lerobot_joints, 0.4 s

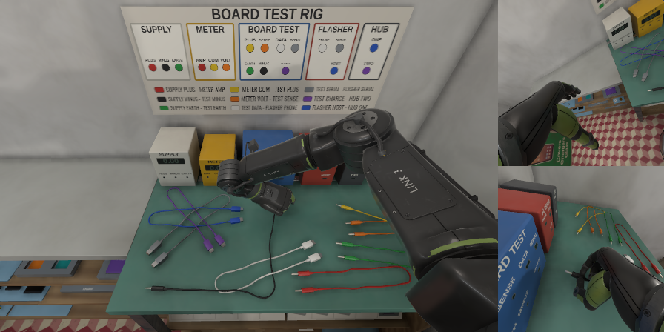R joints 88 22 -121 82 -103 100 20, 502 -259 30, 36 -28 -89, -62 -79 0, 0, tips 18 36 106, 19 55 108, 7 43 68, -10 40 60, -21 40 55. L joints 111 96 -87 142 82 -81 46, 332 327 258, 0 0 -100, -100 0 0, 96, tips 15 12 123, 21 -106 124, 4 -106 125, -13 -107 122, -28 -104 102. Torso joints 460. Base. Head -19 42. Camera 102 -26 585, 70 -24 -67, -32 -95 0
{"right_j1.pos": 88.5, "right_j2.pos": 21.9, "right_j3.pos": -120.9, "right_j4.pos": 82.1, "right_j5.pos": -103.4, "right_j6.pos": 100.1, "right_j7.pos": 20.2, "right_grip.pos": 0, "right_thumb_x.pos": 18.2, "right_thumb_y.pos": 35.9, "right_thumb_z.pos": 105.7, "right_index_x.pos": 18.6, "right_index_y.pos": 55.4, "right_index_z.pos": 107.6, "right_middle_x.pos": 6.8, "right_middle_y.pos": 43.3, "right_middle_z.pos": 67.8, "right_ring_x.pos": -9.9, "right_ring_y.pos": 40.2, "right_ring_z.pos": 60.3, "right_little_x.pos": -21.3, "right_little_y.pos": 40.0, "right_little_z.pos": 54.8, "left_j1.pos": 111.3, "left_j2.pos": 96.2, "left_j3.pos": -86.6, "left_j4.pos": 141.7, "left_j5.pos": 81.6, "left_j6.pos": -81.1, "left_j7.pos": 46.2, "left_grip.pos": 100, "left_thumb_x.pos": 15.0, "left_thumb_y.pos": 12.0, "left_thumb_z.pos": 123.1, "left_index_x.pos": 21.1, "left_index_y.pos": -105.7, "left_index_z.pos": 124.2, "left_middle_x.pos": 4.0, "left_middle_y.pos": -106.2, "left_middle_z.pos": 125.3, "left_ring_x.pos": -12.5, "left_ring_y.pos": -106.9, "left_ring_z.pos": 121.5, "left_little_x.pos": -28.1, "left_little_y.pos": -104.4, "left_little_z.pos": 102.2, "t1.pos": 459.9, "forward.pos": 0.0, "left.pos": 0.0, "turn_left.pos": 0.0, "pan.pos": -18.8, "tilt.pos": 42.2}

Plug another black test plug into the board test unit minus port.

{"right_j1.pos": 91.1, "right_j2.pos": 19.3, "right_j3.pos": -123.1, "right_j4.pos": 87.2, "right_j5.pos": -111.3, "right_j6.pos": 96.0, "right_j7.pos": 11.4, "right_grip.pos": 0, "right_thumb_x.pos": 18.2, "right_thumb_y.pos": 43.9, "right_thumb_z.pos": 101.6, "right_index_x.pos": 20.7, "right_index_y.pos": 47.4, "right_index_z.pos": 102.6, "right_middle_x.pos": 6.9, "right_middle_y.pos": 43.3, "right_middle_z.pos": 63.8, "right_ring_x.pos": -9.9, "right_ring_y.pos": 41.2, "right_ring_z.pos": 57.3, "right_little_x.pos": -21.3, "right_little_y.pos": 41.0, "right_little_z.pos": 52.8, "left_j1.pos": 111.3, "left_j2.pos": 96.1, "left_j3.pos": -86.6, "left_j4.pos": 141.7, "left_j5.pos": 81.5, "left_j6.pos": -81.1, "left_j7.pos": 46.4, "left_grip.pos": 100, "left_thumb_x.pos": 15.0, "left_thumb_y.pos": 12.0, "left_thumb_z.pos": 123.1, "left_index_x.pos": 21.1, "left_index_y.pos": -105.7, "left_index_z.pos": 124.2, "left_middle_x.pos": 4.0, "left_middle_y.pos": -106.2, "left_middle_z.pos": 125.3, "left_ring_x.pos": -12.5, "left_ring_y.pos": -106.9, "left_ring_z.pos": 121.5, "left_little_x.pos": -28.1, "left_little_y.pos": -104.4, "left_little_z.pos": 102.2, "t1.pos": 459.9, "forward.pos": -0.1, "left.pos": 0.0, "turn_left.pos": 0.0, "pan.pos": -18.8, "tilt.pos": 42.2}
